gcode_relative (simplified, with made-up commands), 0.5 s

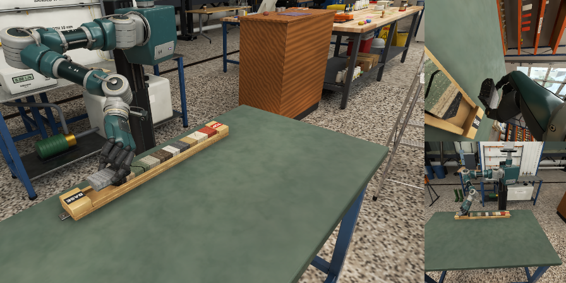R 376 -606 96, -18 -65 -74, 97 -25 -1, 30, tips 16 15 124, 16 75 125, 6 45 63, -10 43 56, -22 42 51. Base. Camera 890 -988 504, -43 76 -49, 88 48 -3

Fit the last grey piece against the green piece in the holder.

G91 G1 X-24.3 Y0.7 Z-10.9 A-4.7 B1.3 C-0.6 S14.2
